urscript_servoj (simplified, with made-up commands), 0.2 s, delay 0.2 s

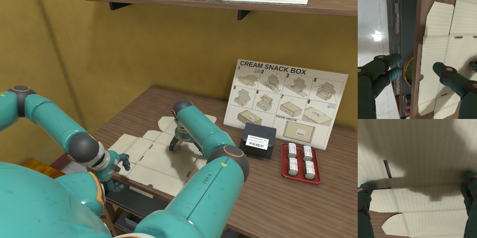R joints 78 24 -65 59 63 -76 -39, 601 -61 18, 20 1 -98, 1 100 1, 126, tips 0 -75 145, 12 75 146, -12 74 147. L joints 79 43 -82 133 48 -93 -73, 358 75 71, 41 0 -91, 91 -1 41, 45, tips 0 32 145, 12 -31 147, -12 -31 147. Torso joints 478. Base. Camera -14 -330 676, 72 36 -59, 42 -91 -4
right: servoj([1.3594, 0.4241, -1.1326, 1.0368, 1.1061, -1.3326, -0.6890])
right: rq_move(0)
right: set_thumb([0.000, -0.075, 0.145])
right: set_index([0.012, 0.075, 0.146])
right: set_middle([-0.012, 0.074, 0.147])
left: servoj([1.3730, 0.7563, -1.4327, 2.3280, 0.8340, -1.6170, -1.2718])
left: rq_move(164)
left: set_thumb([0.000, 0.032, 0.145])
left: set_index([0.012, -0.031, 0.147])
left: set_middle([-0.012, -0.031, 0.147])
set_torso([0.478])
set_base([0.000, 0.000, 0.0000])

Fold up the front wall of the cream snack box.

right: servoj([1.3484, 0.4270, -1.1289, 1.0800, 1.1541, -1.4194, -0.6779])
right: set_thumb([0.000, -0.075, 0.146])
right: set_index([0.012, 0.074, 0.147])
left: servoj([1.3762, 0.7573, -1.4303, 2.3305, 0.8353, -1.6195, -1.2710])
